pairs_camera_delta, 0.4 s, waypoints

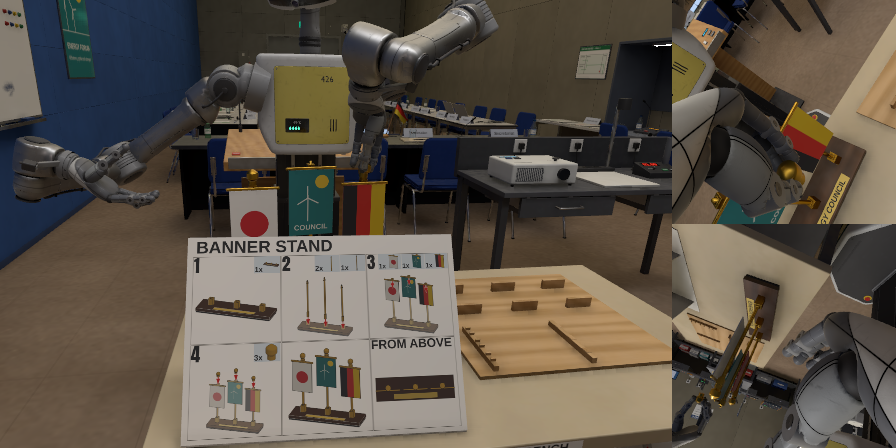R -443 -110 1027, 95 -28 -17, 33 84 44, 104, tips 9 -10 133, 25 112 135, 7 113 135, -11 113 131. L 61 -121 939, -17 96 23, -22 19 -96, 16, tips 16 -33 134, 25 -65 136, 7 -65 135, -11 -58 131. Base. Camera 509, 2 -95 -31

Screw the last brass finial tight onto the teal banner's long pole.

R: position x=+0 y=+0 z=+0 rotation rx=-0.3 ry=+0.2 rz=+0.1 | L: position x=-49 y=-33 z=+16 rotation rx=+5.8 ry=-25.1 rz=-9.3 grip=-15 thumb thumb_x=+2 thumb_y=-22 thumb_z=-7 index index_x=-2 index_y=+14 index_z=-5 middle middle_x=+0 middle_y=+6 middle_z=-2 ring ring_x=+0 ring_y=-1 ring_z=+0 | base forward=+0 left=-1 turn_left=+0.0
